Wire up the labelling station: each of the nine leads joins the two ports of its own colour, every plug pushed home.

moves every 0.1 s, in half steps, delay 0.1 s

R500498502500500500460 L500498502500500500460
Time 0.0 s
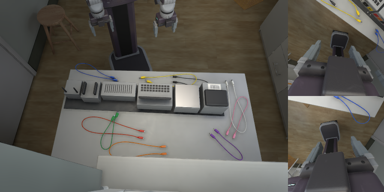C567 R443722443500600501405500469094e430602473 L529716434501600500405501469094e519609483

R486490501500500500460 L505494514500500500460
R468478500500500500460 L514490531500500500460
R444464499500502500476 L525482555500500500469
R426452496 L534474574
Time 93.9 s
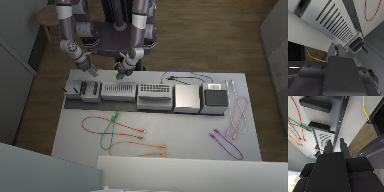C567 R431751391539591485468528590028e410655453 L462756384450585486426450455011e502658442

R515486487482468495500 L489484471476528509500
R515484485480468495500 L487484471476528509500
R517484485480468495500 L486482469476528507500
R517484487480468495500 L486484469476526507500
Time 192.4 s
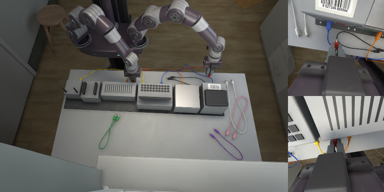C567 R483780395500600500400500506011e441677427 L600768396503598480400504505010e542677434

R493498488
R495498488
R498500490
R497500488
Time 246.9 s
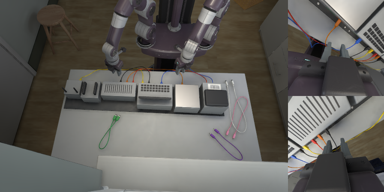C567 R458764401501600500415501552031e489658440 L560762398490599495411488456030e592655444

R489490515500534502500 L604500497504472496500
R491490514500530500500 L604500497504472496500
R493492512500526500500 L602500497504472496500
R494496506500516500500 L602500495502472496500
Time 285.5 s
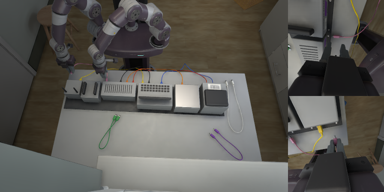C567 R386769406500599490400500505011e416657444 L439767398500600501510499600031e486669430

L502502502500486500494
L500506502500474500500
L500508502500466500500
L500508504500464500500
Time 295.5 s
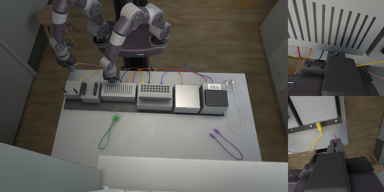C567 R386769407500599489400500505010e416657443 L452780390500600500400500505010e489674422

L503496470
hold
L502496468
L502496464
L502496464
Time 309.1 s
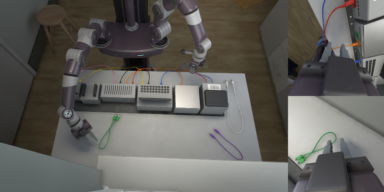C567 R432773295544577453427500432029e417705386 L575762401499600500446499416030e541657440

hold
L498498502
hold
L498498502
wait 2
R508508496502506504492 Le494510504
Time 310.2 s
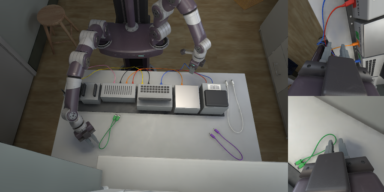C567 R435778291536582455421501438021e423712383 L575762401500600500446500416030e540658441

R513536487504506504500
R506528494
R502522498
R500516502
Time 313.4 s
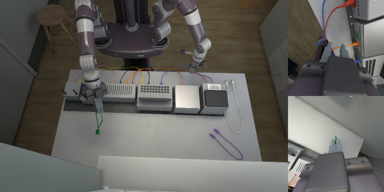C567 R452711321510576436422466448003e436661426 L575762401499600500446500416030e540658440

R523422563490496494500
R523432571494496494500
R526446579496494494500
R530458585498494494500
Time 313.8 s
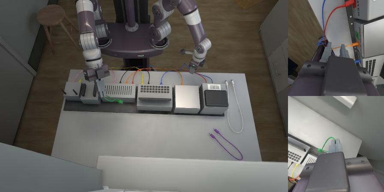C567 R458697335515571431422465448003e435655443 L575762401499600500446500416030e540658440

R536470592500492492500
R543480596500492490500
R551488598501492486500
R557496597503490484500
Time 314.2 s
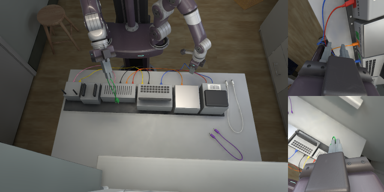C567 R467692355523569431422470445003e431653460 L575762401499600500446500416030e540658440

R563502595505488484500
R570504591507488482500
R578508586511488481500
R582514580515486481500
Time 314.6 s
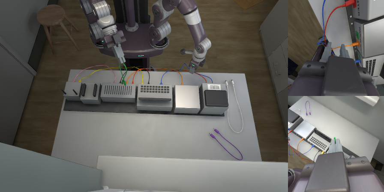C567 R481693374536568436424482438003e424654471 L575762401499600500446500416030e540658440

R584520576519486483500
R584524572521486487500
R579528564520488491500
R571528555520488493500e511490475
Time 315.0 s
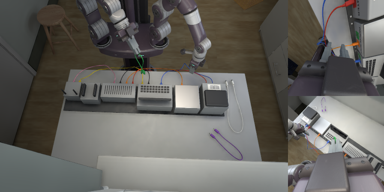C567 R499698389547572448428497430003e423654468 L575762401500600500446499416030e540658440

R560528545518490497500
R550528540516492499500
R540526532512494501500
R529522523510494502500
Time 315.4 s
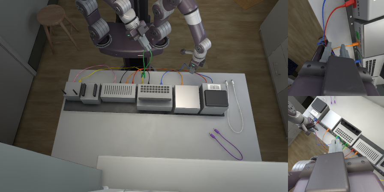C567 R509705398550577459432505427003e426653464 L575762401499600500446499416030e541657440

R519518515508494504500
R510514510506496506500
hold
hold
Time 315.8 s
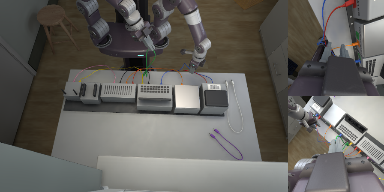C567 R512708400548580464434506425003e429653462 L575762401499600500446499416030e541657440

hold
hold
hold
hold
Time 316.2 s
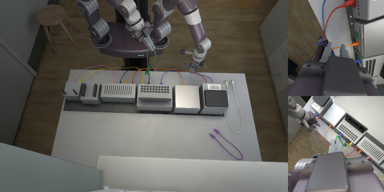C567 R512708400548580464434506425003e429653461 L575762401499600500446499416030e541657440

R498500500
hold
hold
hold
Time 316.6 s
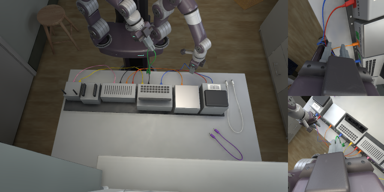C567 R512708400548580464434506425003e429653461 L575762401499600500446499416030e541657440

hold
hold
hold
hold
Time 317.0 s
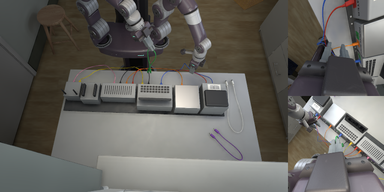C567 R512708400548580464434506425003e429653461 L575762401499600500446499416030e541657440

hold
hold
B500504500
B500514500
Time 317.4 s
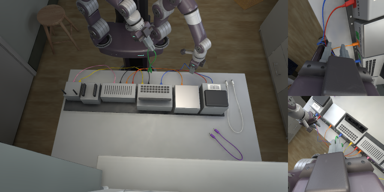C567 R513708400549580464434506425003e430653461 L575762401500600500446500416030e541657440

B500528499
B500540499
B500550499
B500557499
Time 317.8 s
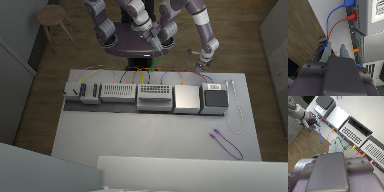C567 R528708399548580464434506425003e445653461 L591762401500600500446500416030e557658439

B500562498
B500564498
B500562499
B500558499
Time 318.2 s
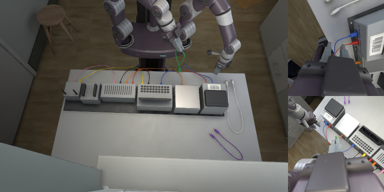C567 R555708398548580464433506426003e472653460 L618762399499600500446499416030e584657438

B500551499
B500541499
B500531499
B500518500
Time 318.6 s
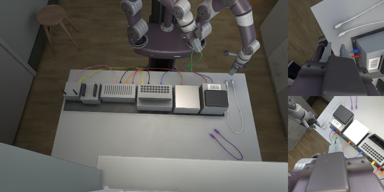C567 R573708397548580464433506426003e488653460 L636762398499600500445499416030e599657437

hold
hold
hold
hold
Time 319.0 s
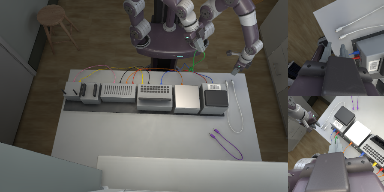C567 R575708397548580464433506426003e492653460 L637762398500600500445500416030e604657437

hold
hold
hold
hold
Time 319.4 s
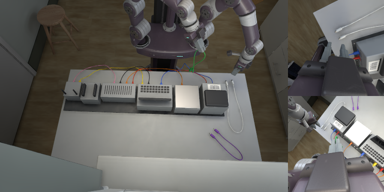C567 R575708397548580464433506426003e492653459 L638762398499600500445499416030e604657437

hold
hold
hold
R500504502502500502500
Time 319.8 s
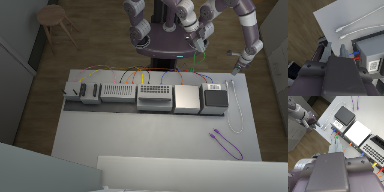C567 R575708397548580464433506426003e492653459 L638762398499600500445499416030e604657437

R502510502504502502500
R504518502506502504500
R508528504508502506500
R510540504510502508500
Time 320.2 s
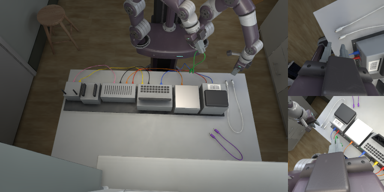C567 R577712398545583467432507427003e495653457 L638762398499600500445499416030e604657437

R512548503510502510500
R512558501513502511500
R508564502513502511500
R500570500513502513500
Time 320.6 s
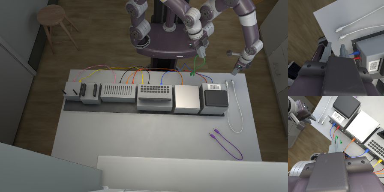C567 R579724398537589474430508429003e503654452 L638762398499600500445499416030e604657437

R490572498511502516500
R478570497511502516500
R464566498511504516500
R452562496509504516500e517500479 Le500502500
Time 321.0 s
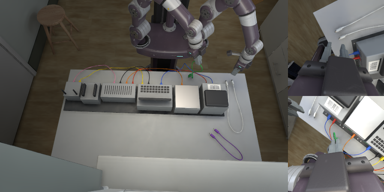C567 R576738397528594480428506431003e509655447 L638762398499600500445499416030e604657437

R444556497507500516500
R450540498503486514500
R462526500499472512500
R468520500497464512500
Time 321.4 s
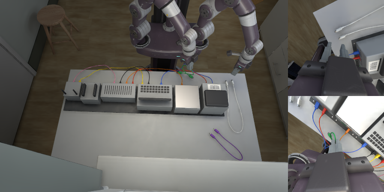C567 R565749397518597486435501424003e511656444 L638762398499600500445499416030e604658437

R470518501496464510500
R470518501496464510500
R470518501496464510500
R470518501498462510500
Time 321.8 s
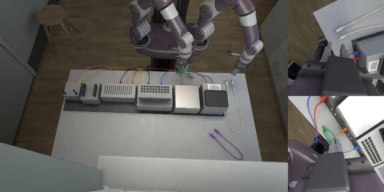C567 R560753397515598488455495411003e510656443 L638762398499600500445499416030e604658437

R468518502500462510500
R468520504501464512500
R468520504498464510500
R470520503500462508500
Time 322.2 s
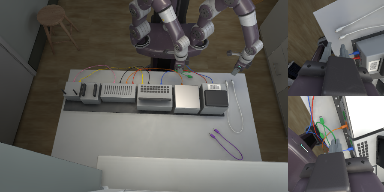C567 R553758397510599491486493401003e510657441 L638762398499600500445499416030e604658437

R470518503500462508500
R472520505500464508500
R472520505500464508500 L496498500
R472520505500462508500 L482500501500494500500
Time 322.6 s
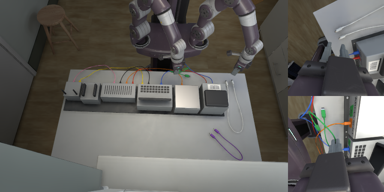C567 R547763398506600495514494401003e510658439 L638762398499600500445499416030e604658437

R472520503502462506500 L462502502500488500500
R472520503502462506500 L440502501500484500500
R472520505500462504500 L422502502500478500500
R474520505500462504500 L412504500500474500500
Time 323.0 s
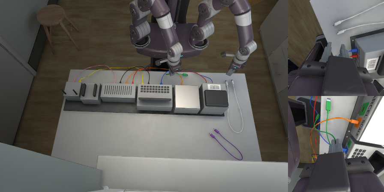C567 R542767399503600497542496409003e510659437 L626763398500600500456500410030e598656440

R474520505500462504500 L406506500500474500500
R474522505500462504500 L406506500500474502500
R476520505502462504500 L406506500500472502500
R478518503502462502500 L406506500500472502500
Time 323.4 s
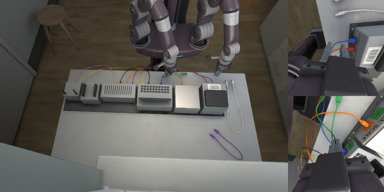C567 R536772400501600499566499425003e511660435 L606764398501600500475500403030e592656443

R478518503500462502500 L408506500500474502500
R480518505500462502500 L412504500500474502500
R484514505500462502500 L420504502500476502500
R488510503500462502500 L436504501500482502500
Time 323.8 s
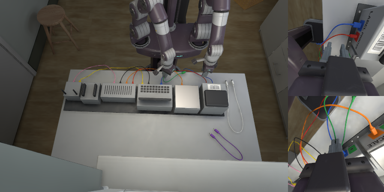C567 R533775400500600500583500444003e511661433 L590765398502600500492500400030e589656444

R492506500500466500500 L456502500500488504500
R496502500500478500500 L478500501
R500500502 L492498500500498502500
hold
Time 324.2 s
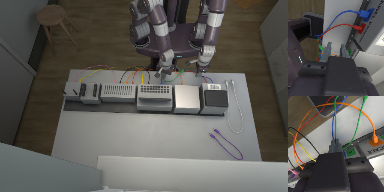C567 R531777400500600501593500462003e511661432 L582766398501600500499500400030e587656443

hold
hold
hold
hold
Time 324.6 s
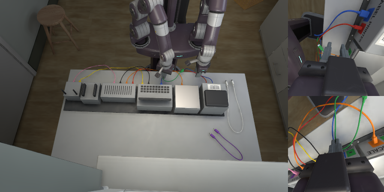C567 R532777400500600501592500462003e511661432 L582766398500600500499500400030e587656443

R500494500500502500500e493504512 L518498501e505508512
R500488502500504500500 L540498500e508506510
R500478504500508500500 L562496501e512500503
R502468504498508500500 L578494498
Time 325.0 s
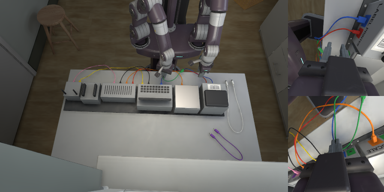C567 R532774401500600500591500459003e509661435 L590765398500600500499500400030e589656444

R504460502498510498500 L590496498
R508450502498510498500 L592496498
R510440504496510496500 L594496498
R516430503492510492500 L594496500
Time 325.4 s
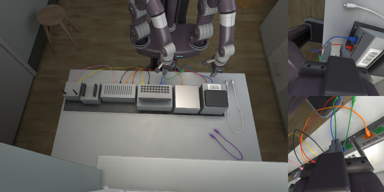C567 R533764401502600497588497453003e505657443 L609765397499600501499501400030e593657442

R520422501487510489500 L590494500
R526418501485510487500 L584494498
R532418498483508485500 L564496499
R538418496483508481500 L544498500
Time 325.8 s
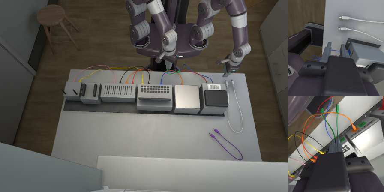C567 R538749401509599488584486448003e498654452 L625764397499600501499501400030e598658438

R544422496485508479500 L524498499
R550426494485508479500 L508498500498500498500
R556432493489506478500
R560438493491506480500
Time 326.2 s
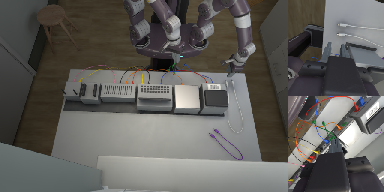C567 R548733399522594475577467446003e492653461 L630764396500600500499500400030e601658437

R562448491495508480500
R562456491497508482500
R560464493499508484500
R556470493501508484500
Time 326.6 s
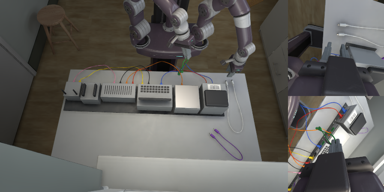C567 R562722398533590470569456443003e492653460 L630764396500600500499500400030e601658437

R550480494501508486500
R544486494504510490500
R534490494504510492500
R526492497504508492500
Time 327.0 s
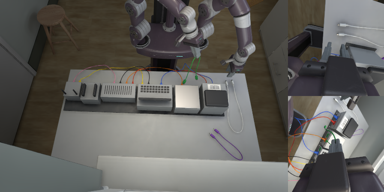C567 R573718396538587470561452437003e497653456 L630764396500600500499500400030e601658437

R516494499504510494500
R508496500506510494500
R504498500506510496500
R502498500504508496500
